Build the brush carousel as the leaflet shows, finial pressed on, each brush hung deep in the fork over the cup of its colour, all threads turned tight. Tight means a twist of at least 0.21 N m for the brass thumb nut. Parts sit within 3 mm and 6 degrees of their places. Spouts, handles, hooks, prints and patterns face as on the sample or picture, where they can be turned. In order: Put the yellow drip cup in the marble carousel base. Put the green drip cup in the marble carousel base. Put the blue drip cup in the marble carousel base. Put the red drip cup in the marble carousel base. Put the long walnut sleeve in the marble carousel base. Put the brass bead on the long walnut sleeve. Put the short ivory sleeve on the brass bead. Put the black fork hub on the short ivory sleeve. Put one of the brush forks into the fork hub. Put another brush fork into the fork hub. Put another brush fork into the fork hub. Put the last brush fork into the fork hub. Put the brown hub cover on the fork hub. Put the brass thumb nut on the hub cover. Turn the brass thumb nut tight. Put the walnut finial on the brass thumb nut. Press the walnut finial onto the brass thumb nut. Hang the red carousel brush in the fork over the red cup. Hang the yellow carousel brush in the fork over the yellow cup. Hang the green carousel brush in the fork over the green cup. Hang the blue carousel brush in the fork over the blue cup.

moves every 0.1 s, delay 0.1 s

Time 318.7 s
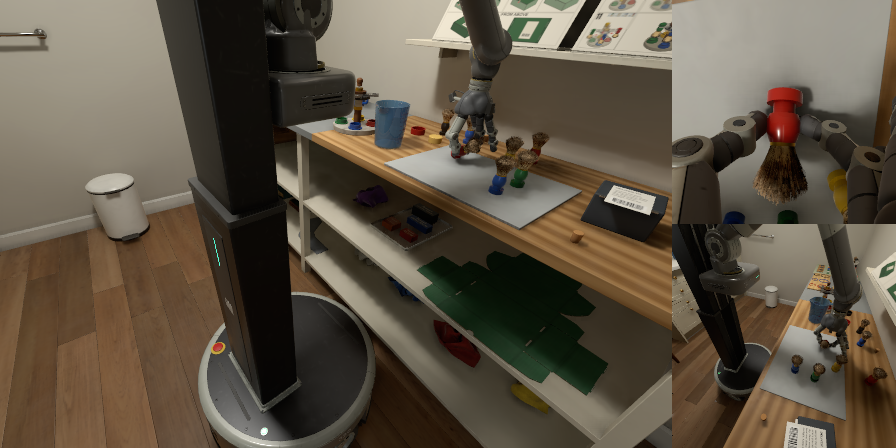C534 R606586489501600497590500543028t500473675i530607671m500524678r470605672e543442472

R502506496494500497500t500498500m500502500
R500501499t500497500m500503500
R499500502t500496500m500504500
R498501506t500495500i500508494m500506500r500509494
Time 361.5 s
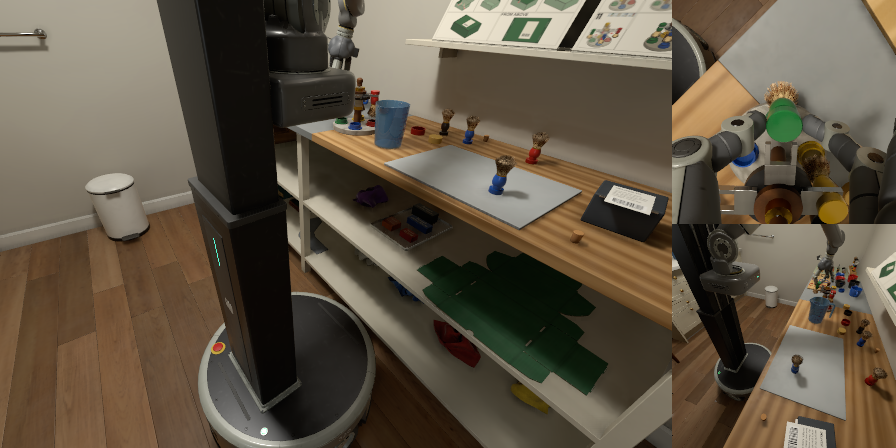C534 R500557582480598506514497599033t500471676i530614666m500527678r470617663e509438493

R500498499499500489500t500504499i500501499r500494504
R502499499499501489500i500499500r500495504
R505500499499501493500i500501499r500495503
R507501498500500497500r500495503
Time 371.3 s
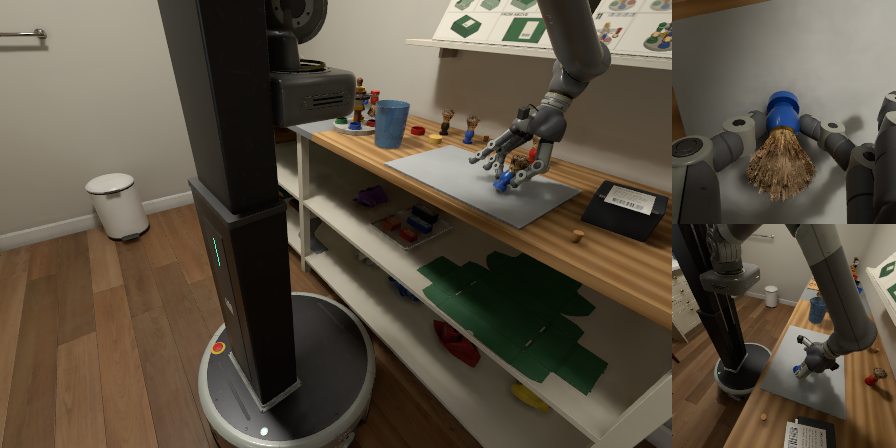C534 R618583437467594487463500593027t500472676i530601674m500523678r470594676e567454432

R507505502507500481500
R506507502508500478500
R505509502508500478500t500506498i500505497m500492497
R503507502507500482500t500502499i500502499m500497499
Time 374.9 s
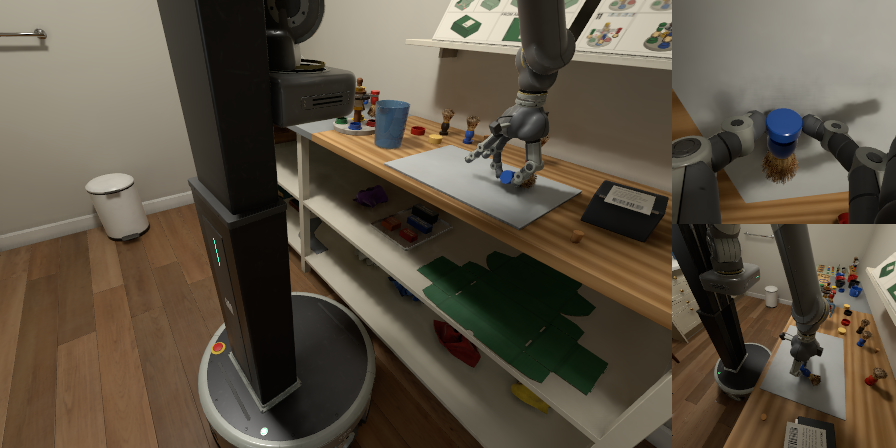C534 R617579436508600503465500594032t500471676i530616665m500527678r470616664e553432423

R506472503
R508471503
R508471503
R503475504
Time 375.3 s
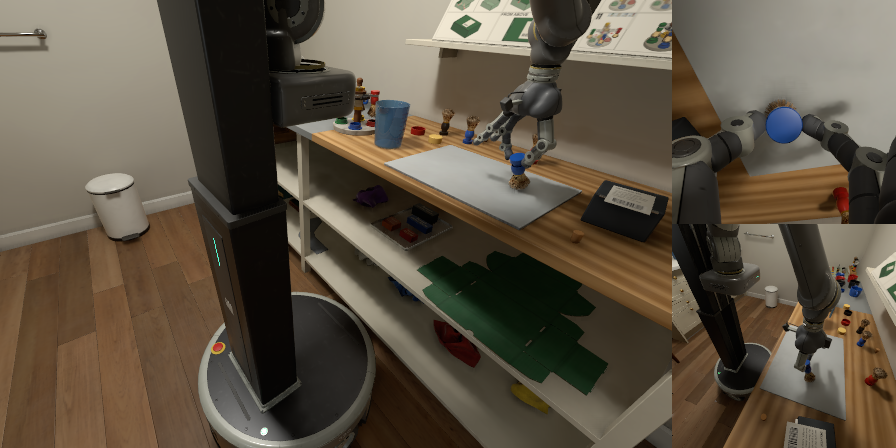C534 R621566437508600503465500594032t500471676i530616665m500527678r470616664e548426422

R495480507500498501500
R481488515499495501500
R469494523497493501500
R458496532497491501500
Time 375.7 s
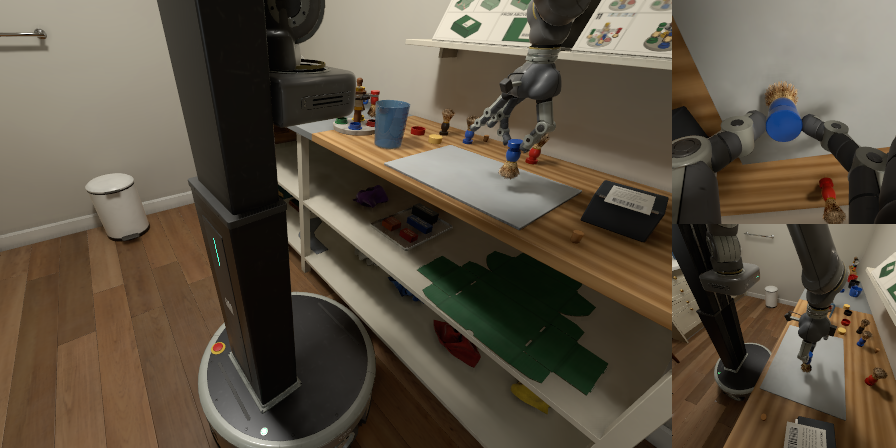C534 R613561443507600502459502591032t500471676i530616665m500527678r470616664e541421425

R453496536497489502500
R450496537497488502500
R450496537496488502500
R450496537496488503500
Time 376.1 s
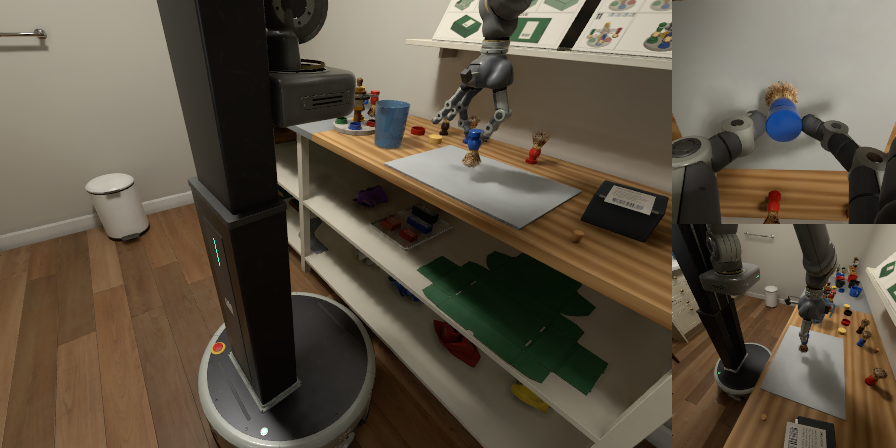C534 R591559459506600498443505582032t500471676i530616665m500527678r470616664e530414433

R450496537497488503500
R451496536498489503500
R451496536497489503500
R451496537497488503500
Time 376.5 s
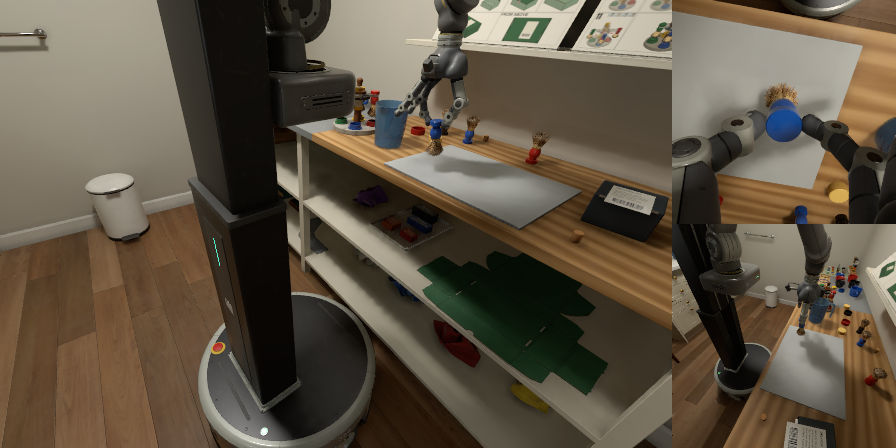C534 R569557475503600493429507570032t500471676i530616665m500527678r470616664e521410440

R451496538497488503500
R450496537498488503500
R451496537498489504500
R453495539498489504500
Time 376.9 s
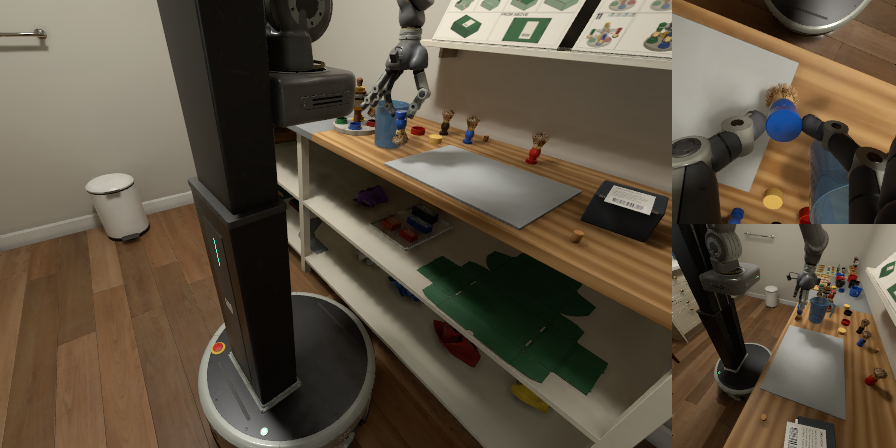C534 R546555491501599489418506556032t500471676i530616665m500527678r470616664e514409446

R455496542498488504500
R459496546497487504500
R465496550497487504500
R473496555498487504500e504516532
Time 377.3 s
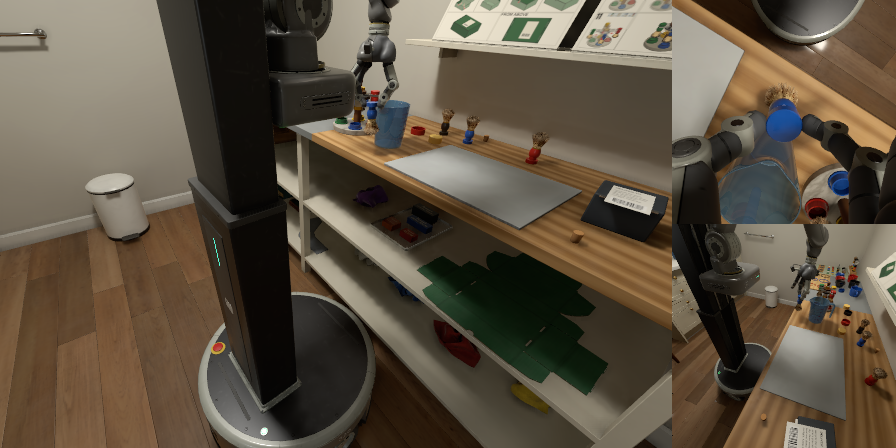C534 R528553511498599485408504539032t500471676i530616665m500527678r470616664e513412456

R480496558499488505500
R488496559499488505500
R494497557498489504500
R498499547499491503500
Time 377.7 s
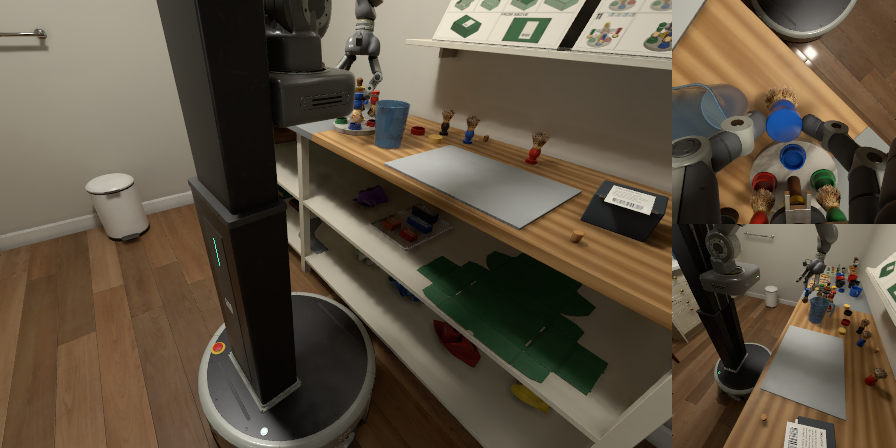C534 R521552536495598480402499521032t500471676i530616665m500527678r470616664e516423472

R499502536500494502500
R501508524500497501500
R503512517
R503511514
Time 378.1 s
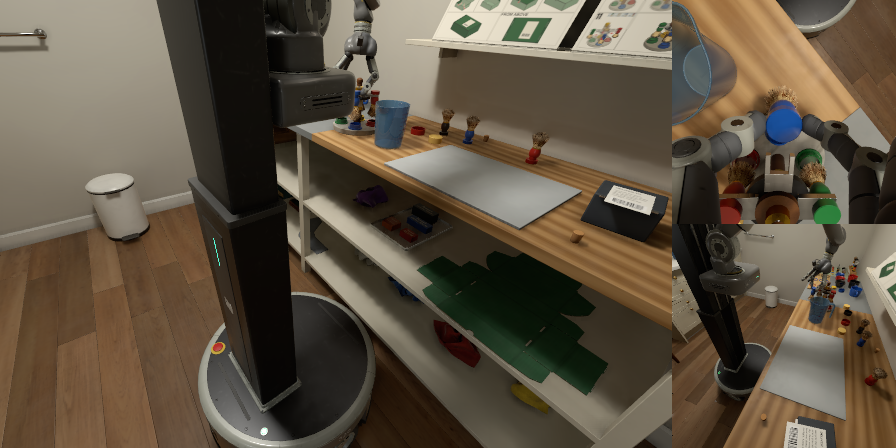C534 R521555548494598479401497516032t500471676i530616665m500527678r470616664e519432482

R503507513
R502503508
hold
hold
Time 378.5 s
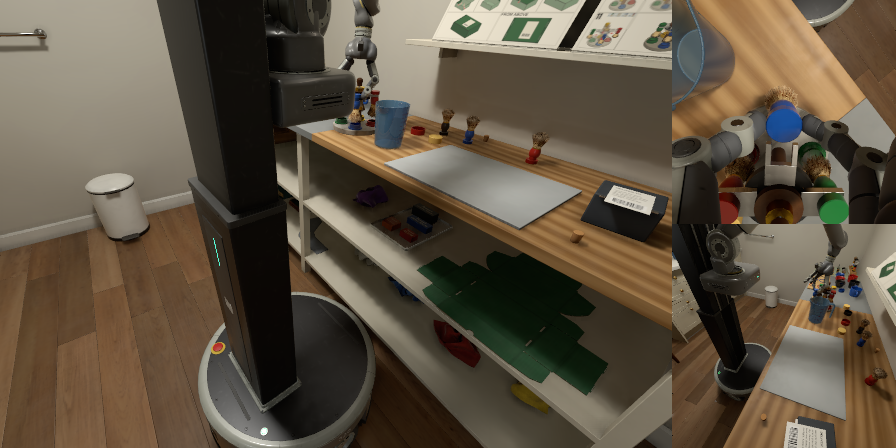C534 R522557552494598479401497516032t500471676i530616665m500527678r470616664e519435484

R500499499501499500500
hold
hold
R500499503506501500500i500503497m500494498r500499501
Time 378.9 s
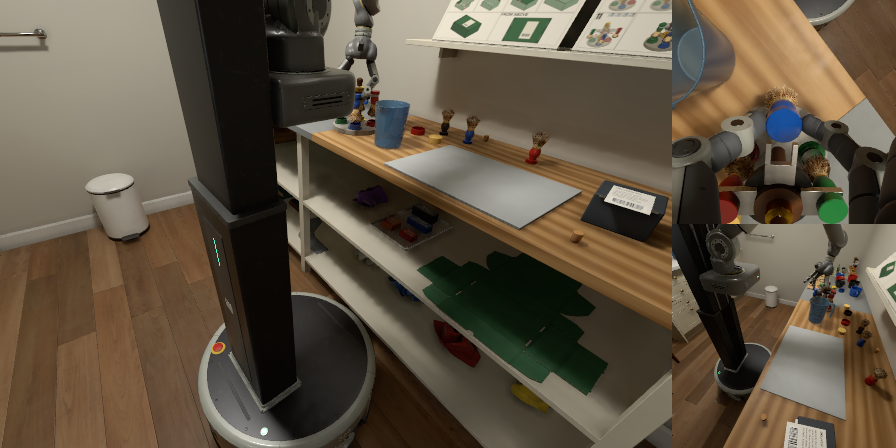C534 R522557552494598480401497515032t500471676i530616665m500527678r470616664e519434484

R500499505511501500500t500504499i500502499m500493498r500496503
R501499505508501500500i500501499r500494504
R502500507i500500499m500493498r500493505
R501502509i500498501r500494504
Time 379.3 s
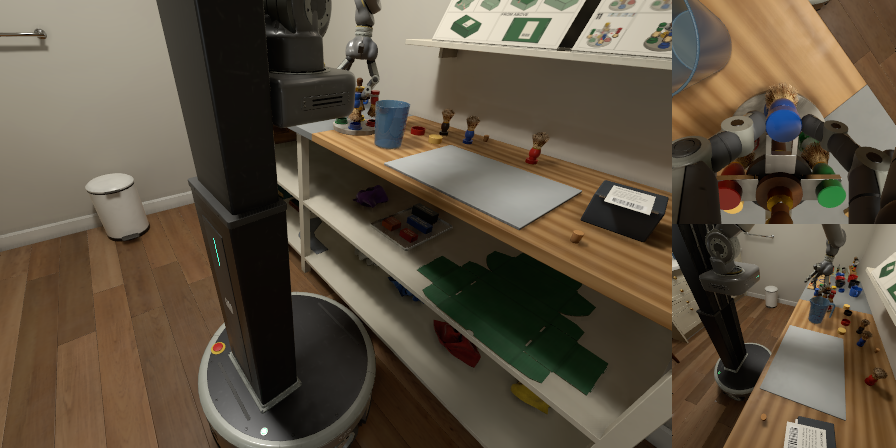C534 R522556555494599490401495516031t500471676i530615665m500526678r470611667e520432481

R501501509i500494504r500495503
R502500509i500492505
R503500510
R502501509i500495503r500499501
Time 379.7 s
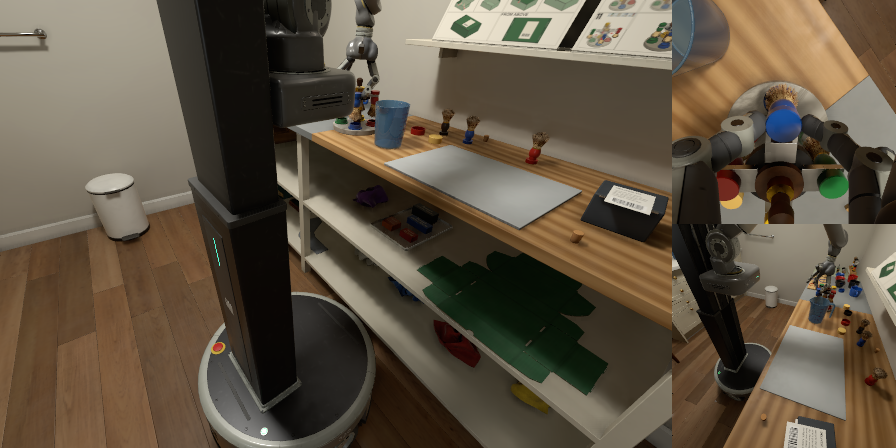C534 R523557559494599490401495516031t500471676i530609669m500526678r470606670e520434483

R501500508
R501499505
hold
hold
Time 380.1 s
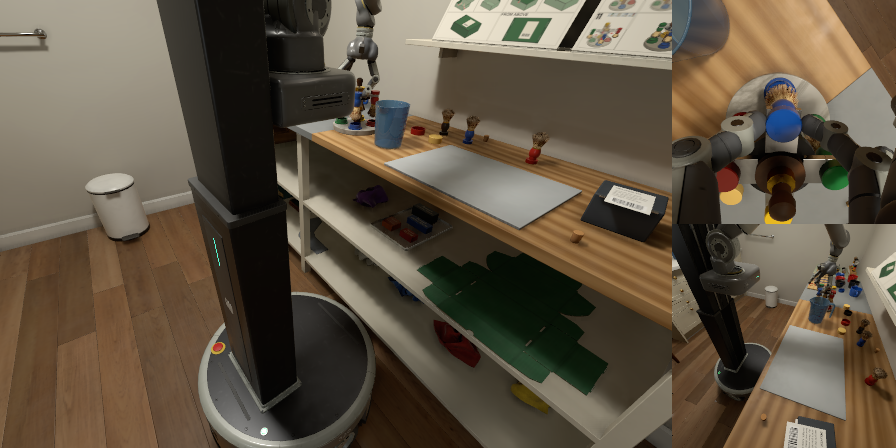C534 R523557562494599490401495516031t500471676i530606671m500526678r470606671e520436485

R500500500
hold
hold
Rt500503500m500495499
R500501500t500501500m500498500
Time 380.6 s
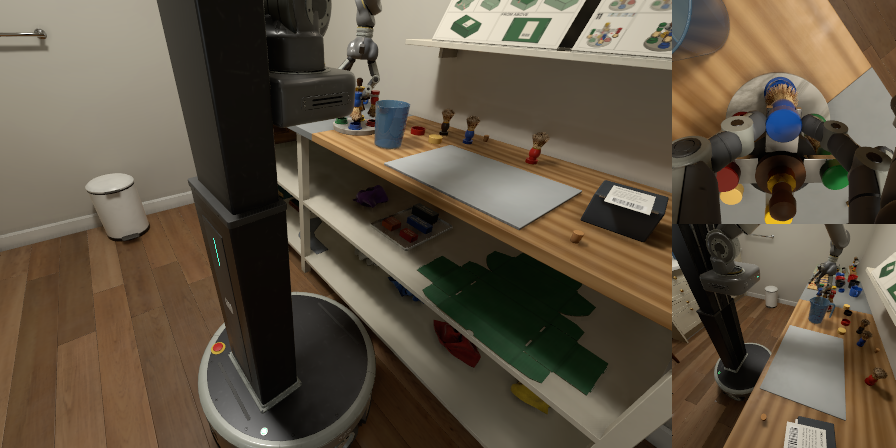C534 R523557562494599490401495516031t500471676i530606671m500526678r470605671e521436485

Rt500499500m500501500
R500500500t500498500m500502500
Rt500496500m500503500
R500499500m500503500
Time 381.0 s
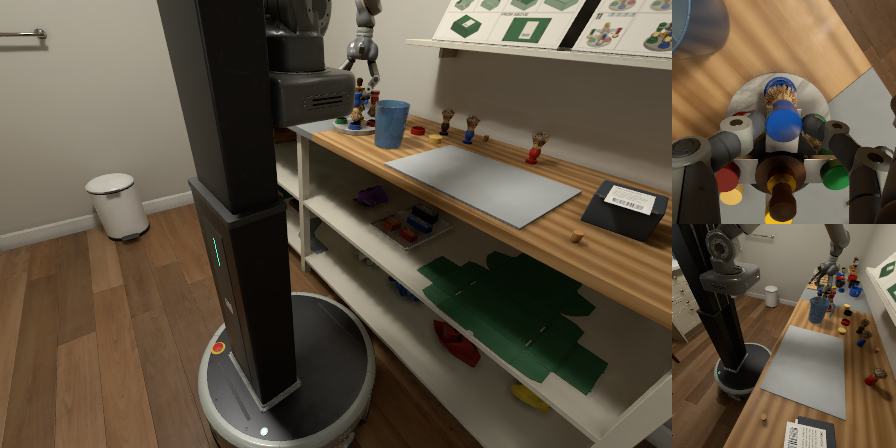C534 R523557562494599490401495516036t500469676i530606671m500528678r470605671e521436485

R500492500i500505497m500503500r500505497
R500483502t500498500i500512492m500503500r500512492
R502469510499500499500i500514490r500515490
R503458520497500498500i500512491r500512491
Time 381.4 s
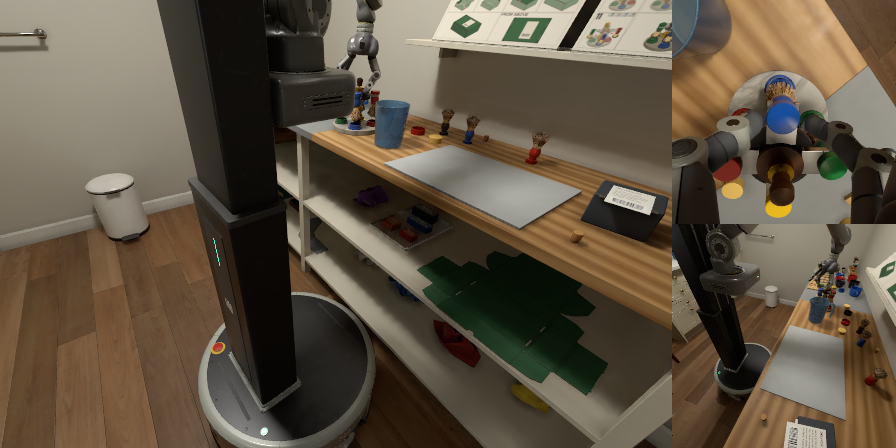C534 R524550564494599490401496516042t500466676i530615664m500532678r470616664e519434484

R504457529495500498500i500508493r500508493
R505463532495500498500i500505496
R505473526496500499500r500503497
R503482517497500499500i500502499
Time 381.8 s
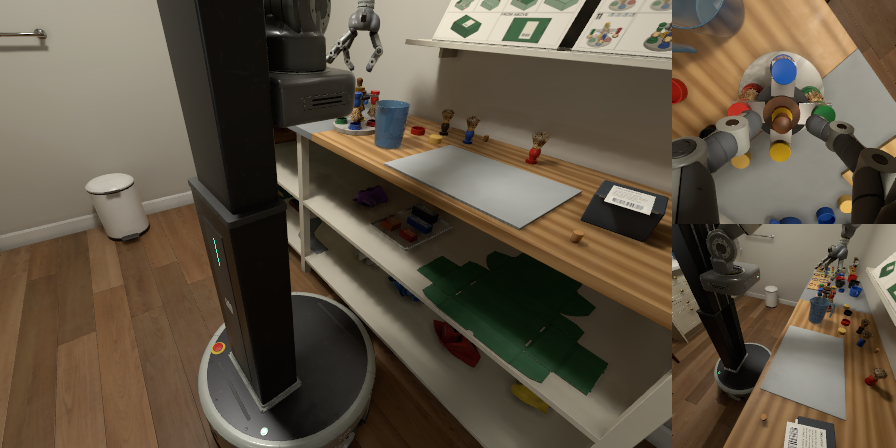C534 R525533576496599484401499515043t500466676i530624657m500532678r470623658e514440492

R502492508
R500498502
hold
Ri500501499
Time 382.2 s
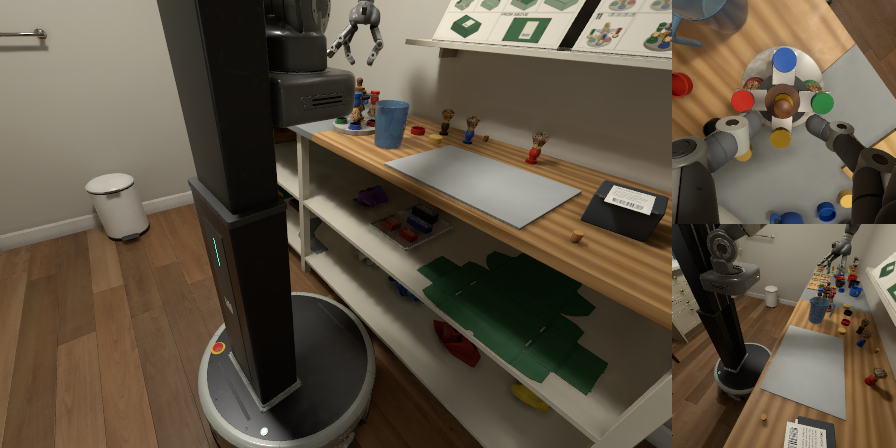C534 R525531578497598482401500516043t500466676i530624658m500532678r470624657e513443494

hold
hold
hold
hold
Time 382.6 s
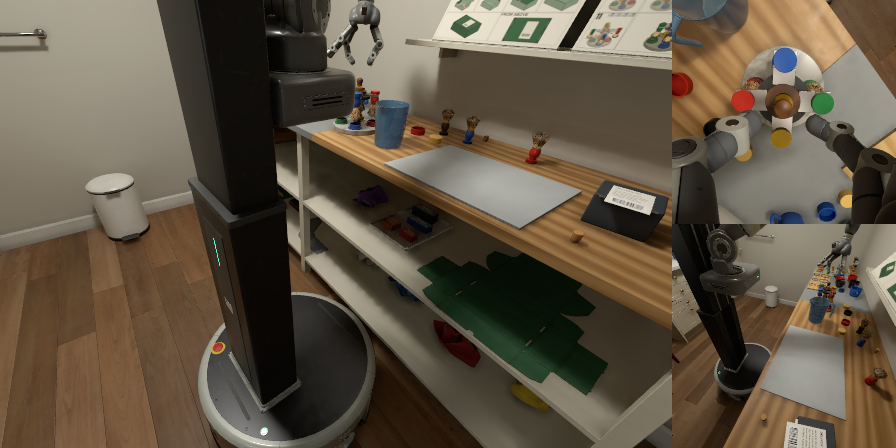C534 R526531578497598483401500516043t500466676i530623658m500532678r470624657e513443494

hold
hold
hold
hold
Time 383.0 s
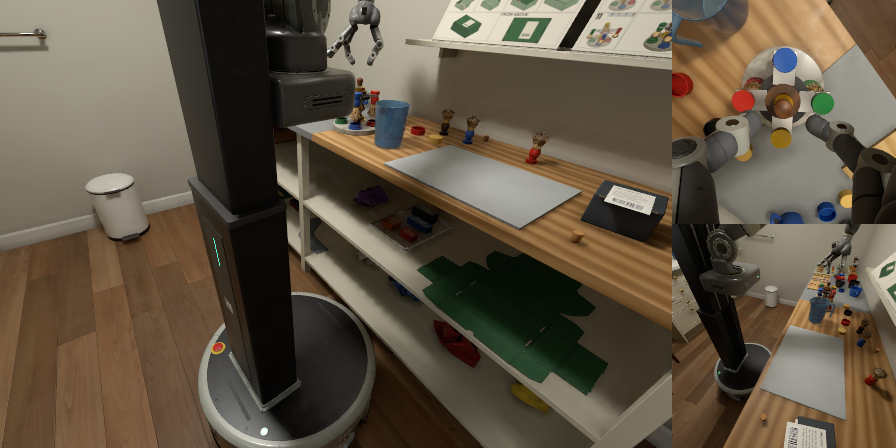C534 R526531578497598483401500516043t500466676i530623658m500532678r470624657e513443494

done
